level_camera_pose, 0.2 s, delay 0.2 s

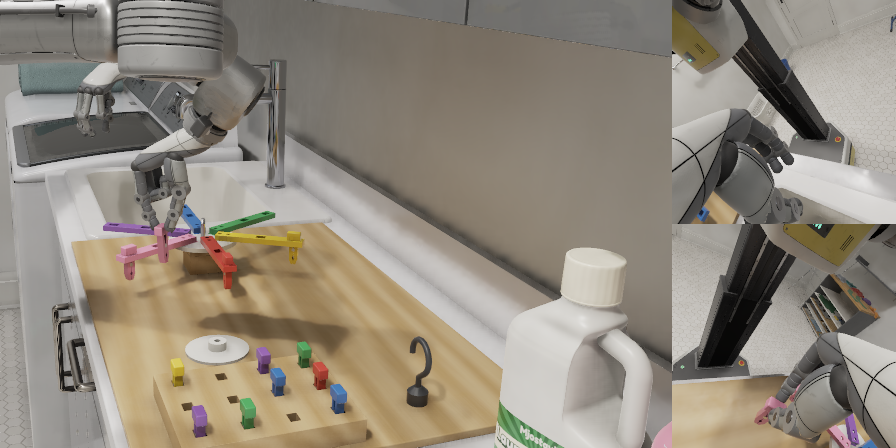R -242 370 1169, 1 100 -1, -95 1 32, 2, tips 16 37 134, 17 62 135, 7 49 68, -11 47 60. L -502 355 1771, 0 100 0, 37 0 93, 38, tips 14 -23 134, 26 -77 136, 7 -77 136, -11 -43 71. Base. Camera 541, 1 30 95, 100 -4 0
R440593542501600499405501532002t500500500i500500500m500500500r500500500 L375589693500600500537500593038t500500500i500500500m500500500r500500500 B500500500

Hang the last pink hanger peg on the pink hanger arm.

R431591570500600500415500553000t501510496i501490497m500499501r500499500 Lm500501500
